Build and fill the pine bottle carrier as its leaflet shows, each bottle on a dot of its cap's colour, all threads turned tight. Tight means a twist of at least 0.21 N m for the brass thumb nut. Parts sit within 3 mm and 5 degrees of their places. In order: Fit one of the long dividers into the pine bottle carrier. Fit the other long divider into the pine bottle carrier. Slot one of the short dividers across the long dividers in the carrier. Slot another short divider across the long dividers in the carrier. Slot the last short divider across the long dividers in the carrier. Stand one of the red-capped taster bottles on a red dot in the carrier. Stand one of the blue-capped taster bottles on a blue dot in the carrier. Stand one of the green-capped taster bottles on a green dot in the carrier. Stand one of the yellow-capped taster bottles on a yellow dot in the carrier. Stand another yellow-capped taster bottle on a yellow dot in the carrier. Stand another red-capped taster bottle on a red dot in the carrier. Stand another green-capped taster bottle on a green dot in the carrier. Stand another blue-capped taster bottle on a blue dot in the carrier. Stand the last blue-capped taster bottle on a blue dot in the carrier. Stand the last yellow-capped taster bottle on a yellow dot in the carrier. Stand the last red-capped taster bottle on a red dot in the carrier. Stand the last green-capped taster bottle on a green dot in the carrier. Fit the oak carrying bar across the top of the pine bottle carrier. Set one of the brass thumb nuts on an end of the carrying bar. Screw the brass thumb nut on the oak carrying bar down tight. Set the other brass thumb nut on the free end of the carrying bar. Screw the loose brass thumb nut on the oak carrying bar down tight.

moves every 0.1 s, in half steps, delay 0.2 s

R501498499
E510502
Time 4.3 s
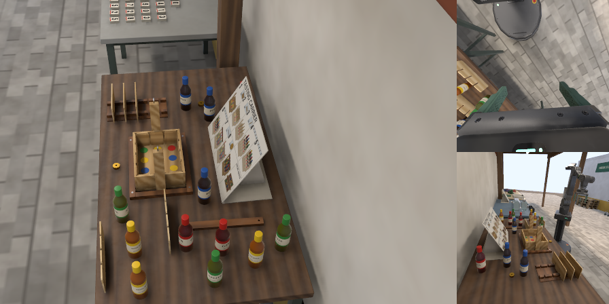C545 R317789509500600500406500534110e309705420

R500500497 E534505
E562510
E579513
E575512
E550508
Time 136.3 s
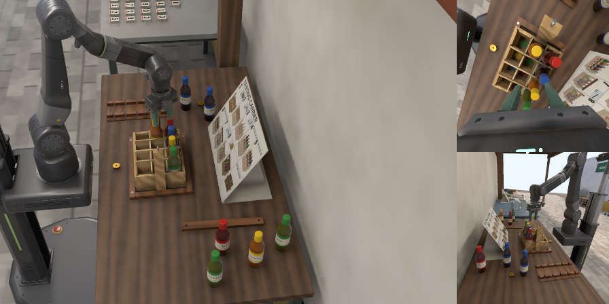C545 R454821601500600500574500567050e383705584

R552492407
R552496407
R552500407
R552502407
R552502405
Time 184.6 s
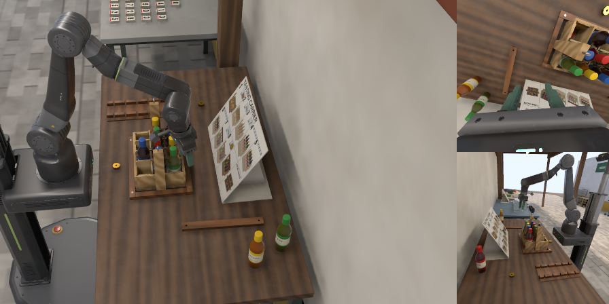C545 R480813547512599507453500588050e396709568

R565506438501536490500
R565506436501536490500
R567504435501536490500
R569506433499536492500
R570506431499534492500
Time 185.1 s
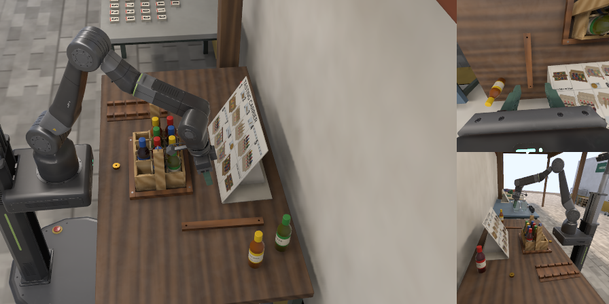C545 R501815528522597503489500599050e413718559

R572506429499534490500
R576506428497534490500
R576506426497532492500
R574506427499530494500
R570508429497526494500
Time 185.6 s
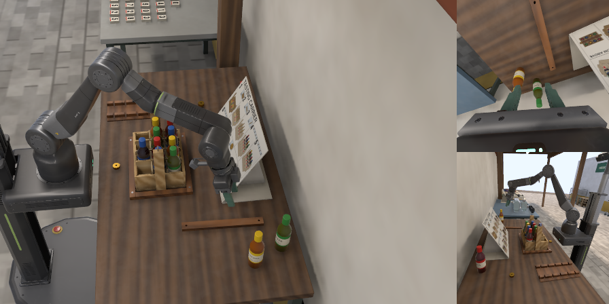C545 R522818508529595493522500597050e429732551

R561514440497520494500
R545526458498512496500
R525532476498506498500
R509526489
R502514498
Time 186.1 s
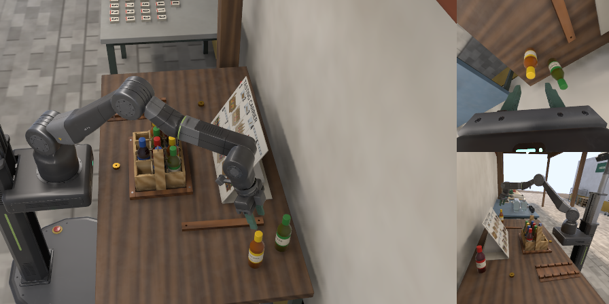C545 R539823491530594487541500591050e442748544

hold
R498500502
hold
hold
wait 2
R496496504
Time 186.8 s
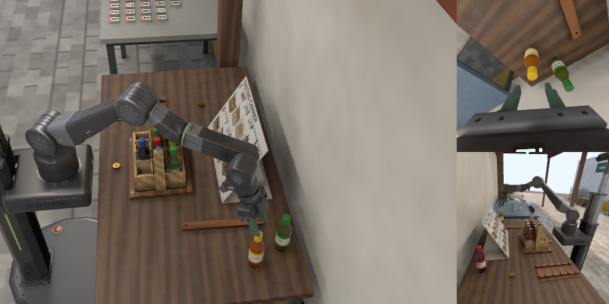C545 R540826490531594486541500591050e443749543

hold
hold
hold
R498518502
R498538502
R498550502
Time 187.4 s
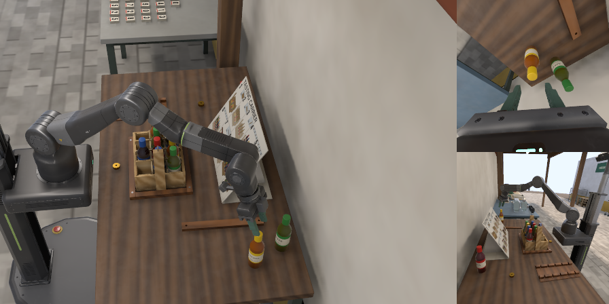C545 R539826491531594486541500591050e443749543

R498550502
R498538502
R496522502
R496508502
R498500502
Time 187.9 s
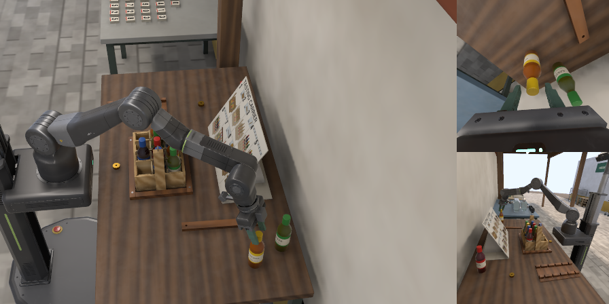C545 R540839491531594486541500591050e445753543

hold
hold
R498498502500500498460
R498498502500500498460
R498496502500500500460
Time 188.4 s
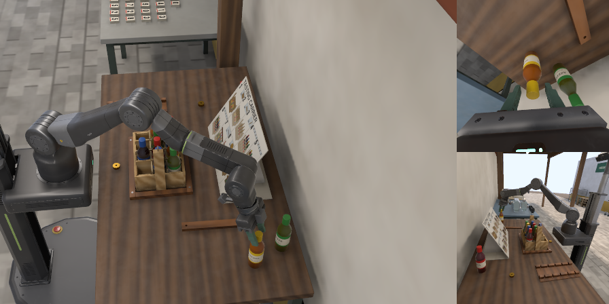C545 R539840491531594486541500591050e445753543

hold
R498498502500500500460
hold
R496494502
R493476505
R489454513
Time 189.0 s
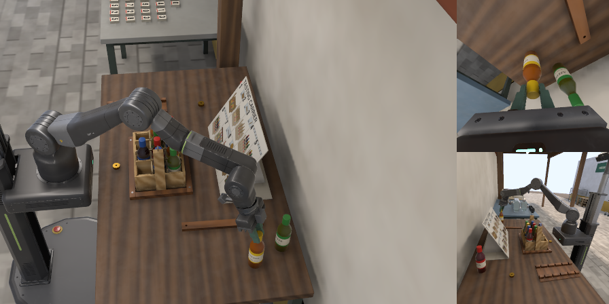C545 R539840491532594486541500591025e445753543

R473440531
R455440550
R443442564
R436448572
R436450574
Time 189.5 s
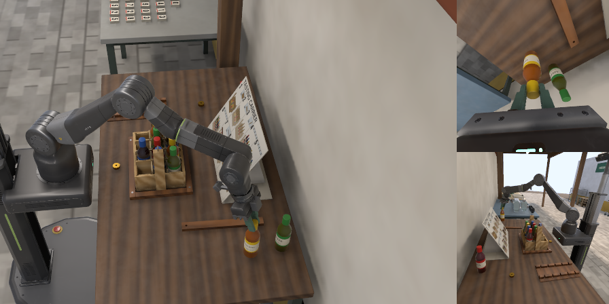C545 R534829497532594486541500591025e438742547

R438450576
R438450576
R440450578
R440450578
R440452578
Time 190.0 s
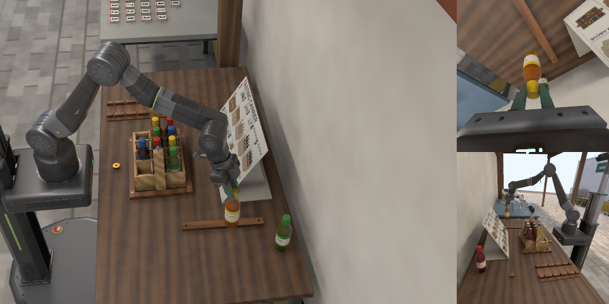C545 R515815519532594486541500591025e417720561

R440452578
R440450578
R440450576
R440450576
R440452576
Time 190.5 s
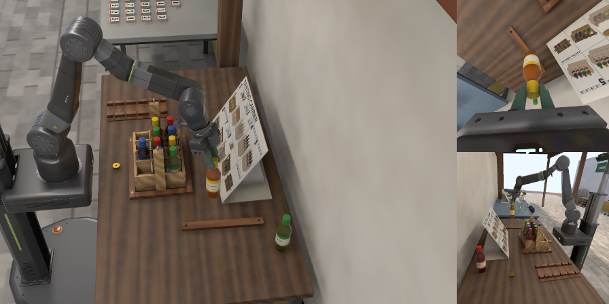C545 R499802540532594486541500591025e396709571

R440452576
R438450576
R436450574
R434450572
R434454572
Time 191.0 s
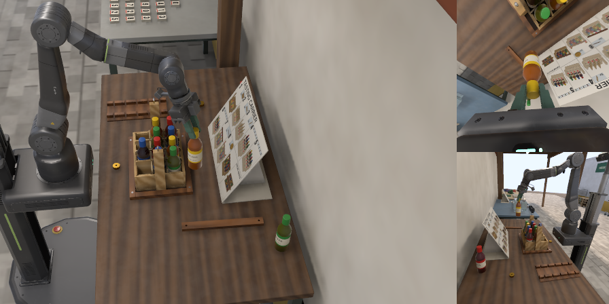C545 R482789561531594486541500591025e375703575

R434466570
R435480568
R431498567
R427512567
R423524566
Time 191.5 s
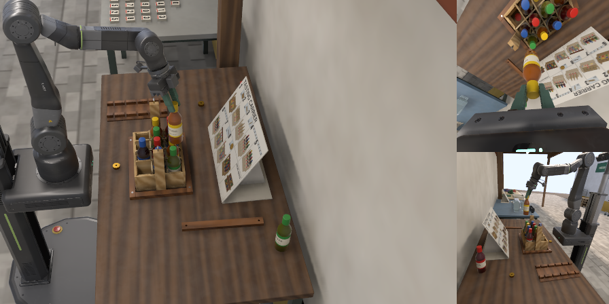C545 R464781580532594486541500591025e356702572

R423530564
R421532560
R420534556
R429536547
R444540536
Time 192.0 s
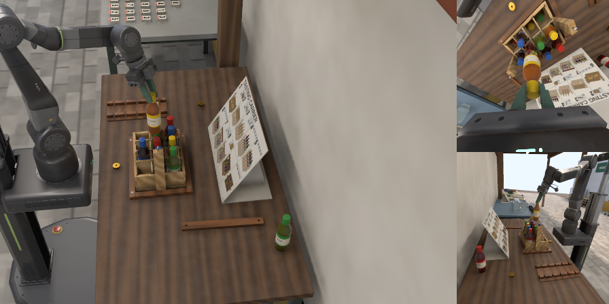C545 R442789598532594486541500591025e348703563

R470556521500500502500
R489572509
R498574504
R500560502
R500540500
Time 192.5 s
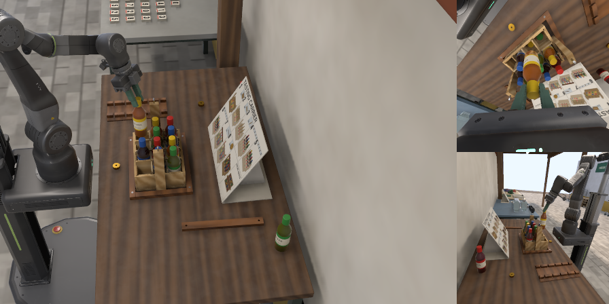C545 R432803604532594486541500591025e350703564

R500522500
hold
R498500500
hold
hold
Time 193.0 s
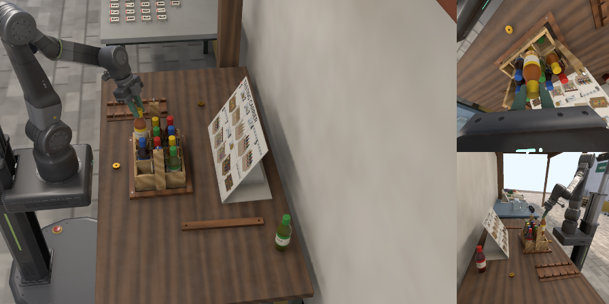C545 R432813604531594486541500591025e356702570

hold
hold
R502498498
R502500496
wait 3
R502502496
